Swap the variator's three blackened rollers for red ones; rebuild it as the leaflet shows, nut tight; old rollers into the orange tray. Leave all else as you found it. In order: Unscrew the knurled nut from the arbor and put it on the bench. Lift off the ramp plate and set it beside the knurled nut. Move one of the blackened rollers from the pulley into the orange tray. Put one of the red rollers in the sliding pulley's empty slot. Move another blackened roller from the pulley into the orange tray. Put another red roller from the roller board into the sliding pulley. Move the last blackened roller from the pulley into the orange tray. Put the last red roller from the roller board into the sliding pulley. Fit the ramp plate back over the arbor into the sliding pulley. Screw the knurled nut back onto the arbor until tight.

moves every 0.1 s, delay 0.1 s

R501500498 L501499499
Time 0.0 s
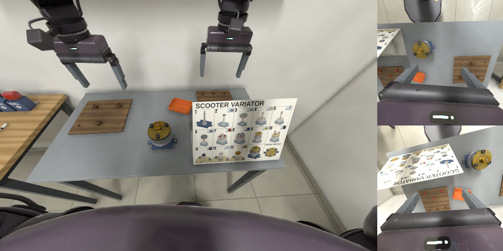C552 R527558349500600500400500506110e561490279 L436558335500600500400500506110e407490265

R501498498 L501497498
R501493498e498495502 L501493498e502494503
R501487499e498488502 L501487499e501487503
R501481499e498483503 L502481498e502481503
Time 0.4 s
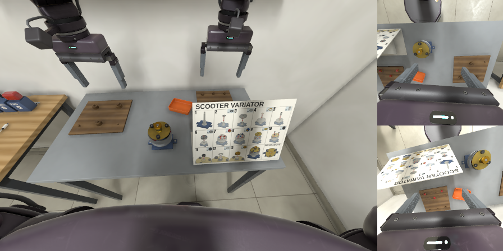C552 R527558349500600500400500506110e561491279 L436558335500600500400500506110e407490264

R501476498e496481502 L501476498e503478503
R501474498e495479501 L501473499e505477503
R502476498e495480501 L501475499e504478503
R502478498e496481502 L501478498e503479503
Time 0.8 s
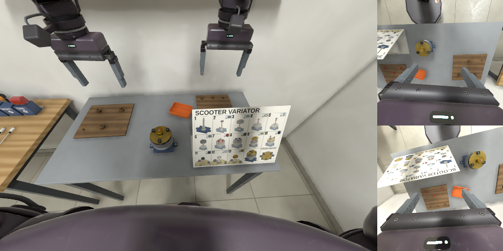C552 R527556349500600500400500506110e561491279 L436557335500600500400500506110e407490264

R501479499e497481502 L501479498e502480503
R501480499e498481502 L501479499e502480503
R501480498e498481502 L501479499e502480503
R502479498e498481502 L501479498e502480503
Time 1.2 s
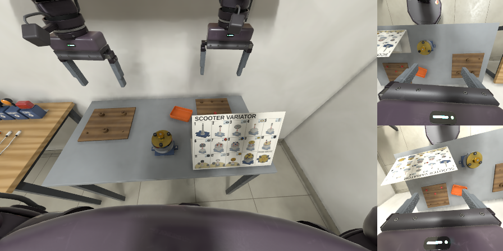C552 R527556349500600500400500506110e560491279 L436556335500600500400500506110e408490264

R502480498e498482503 L502480498e502480503
R501480498e498482502 L502479498e502480503
R501480498e497482502 L501479499e502480503
R501480498e497482502 L501479499e502480503
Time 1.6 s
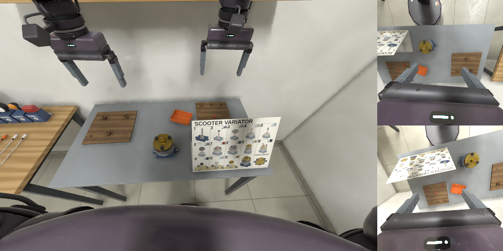C552 R527556349500600500400500506110e560491279 L436556335500600500400500506110e407490264

R501480498e498482503 L501480498e502480504
R501482498e500482503 L501482498e500481504
R502487498e502484504 L501487498e499484504
R502494498e500492504 L502493499e500491504
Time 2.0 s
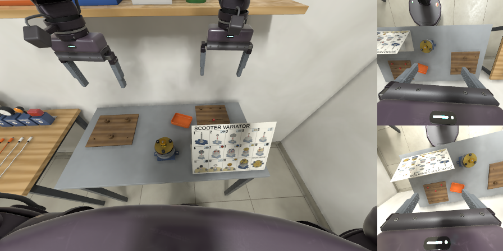C552 R527557349500600500400500506110e561491279 L436557335500600500400500506110e407490264

R501498499
hold
hold
hold
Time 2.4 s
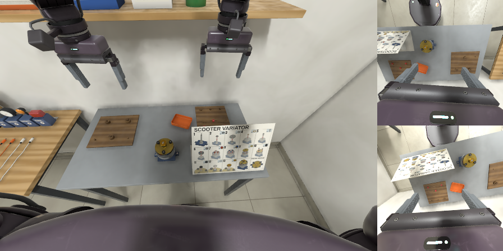C552 R527558349500600500400500506110e561490279 L436558335500600500400500506110e407490264

L501498497
B500500503
B501499511
B503499522
